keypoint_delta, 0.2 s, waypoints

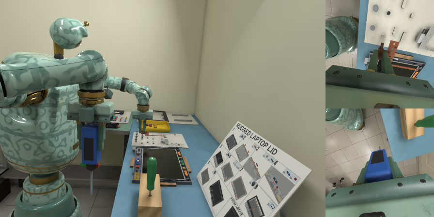R -180 241 570, 0 100 0, 100 0 -4, 42. L -89 395 1185, 0 100 0, 100 0 7, 11. Base. Camera 488, 2 21 98, 100 -7 0

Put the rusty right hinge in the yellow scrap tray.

R500499500510500500490500501 L502499553488501501509501502 B500500500
